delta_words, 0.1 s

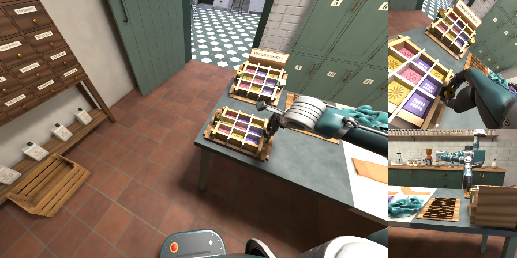R 314 461 363, -1 100 -1, 43 1 90, 21, tips 15 28 124, 24 64 126, 6 65 125, -10 43 56, -22 41 51. Base. Camera 555, 0 78 63, 100 0 0

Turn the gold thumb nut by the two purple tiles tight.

R down 1 cw 25 tipright 1 close 15t503518495i498490497m500491497r500500500l501499500 B500500500
